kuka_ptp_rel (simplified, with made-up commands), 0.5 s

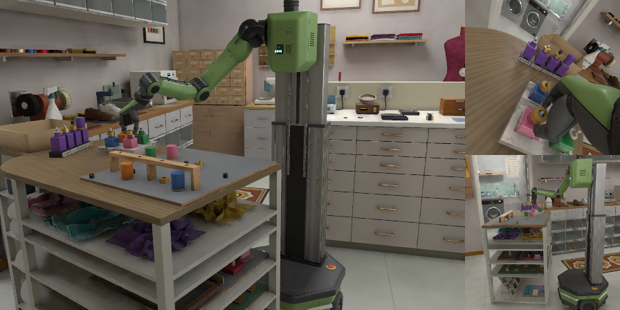R joints 21 38 81 -95 75, 491 -531 978, 1 0 -100, 5 -100 0, 16, tips 14 26 123, 15 70 125, 6 44 66, -10 42 59. Torso joints 825. Base. Camera 1714 593 1260, -86 -46 -24, -47 89 -2

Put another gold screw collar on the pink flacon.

PTP_REL {A1 0.40, A2 0.12, A3 0.04, A4 -0.37, A5 -0.28}
GRIP(16.3)
